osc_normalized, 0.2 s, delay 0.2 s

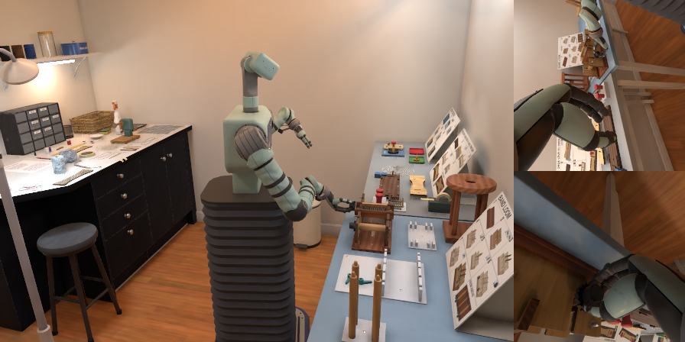R 417 43 67, 98 -21 1, 9 37 -92, 18, tips 12 23 105, 22 54 105, 4 54 104. L 234 486 222, 50 18 -85, -37 93 -3, 23, tips 13 -22 105, 20 -57 106, 6 -57 105. Base. Camera 236 -1624 818, -13 94 -33, 99 11 -6

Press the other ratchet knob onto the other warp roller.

[0.007, -0.006, 0.006, 0.002, 0.026, 0.000, 0.92, 0.000, 0.000, 0.000, 0.000, 0.000, 0.000, 0.000, 0.000, 0.000, -0.002, 0.001, 0.000, 0.000, 0.000, 0.000, 0.43, 0.000, 0.000, 0.000, 0.000, 0.000, 0.000, 0.000, 0.000, 0.000, 0.000, 0.000, 0.000]
